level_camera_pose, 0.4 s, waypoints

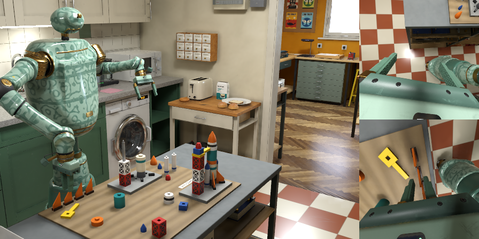R -448 680 1399, 0 100 0, -81 0 58, 24. L -194 488 2273, 31 87 -39, -78 0 -63, 110. Base. Camera 759, 0 27 96, 100 0 0
R388670600500600500419500558024 L451622818531587461422500437110 B500500500

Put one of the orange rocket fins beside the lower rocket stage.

R388677600
